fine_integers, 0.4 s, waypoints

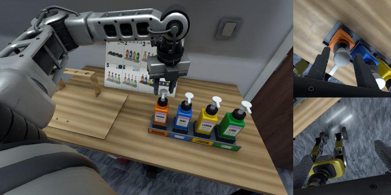R 310 -211 445, 0 0 -100, 0 -100 0, 110. L 414 209 196, 7 7 -99, 74 -68 0, 42. Base. Head 37 42. Camera 107 50 470, 59 45 -67, 60 -80 0
30966,-21120,44453,-31414,5,-7,11000,41389,20888,19624,-28353,-12446,-1417,4228,0,0,0,6455,7346

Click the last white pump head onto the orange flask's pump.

30965,-21124,44443,-31413,6,-6,11000,41350,21011,21986,-28359,-12451,-1404,4228,-18,1,-1,6430,7327
